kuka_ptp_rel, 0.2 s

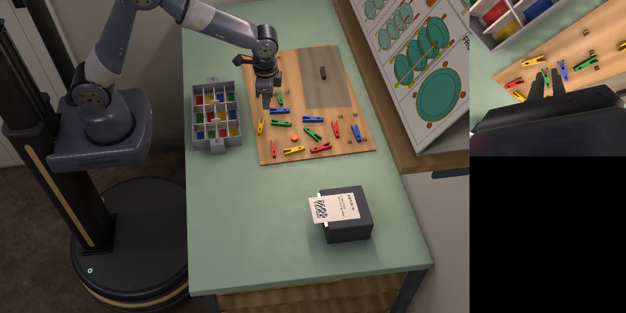R joints 3 40 79 0 60 10, 550 -21 928, 0 1 -100, 22 98 1, 18. Torso joints 494. Base. Camera 458 -1029 1922, -1 63 -77, 99 -8 -8

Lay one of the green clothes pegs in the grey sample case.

PTP_REL {A1 1.81, A2 5.75, A3 -9.14, A4 -0.08, A5 3.29, A6 1.41}
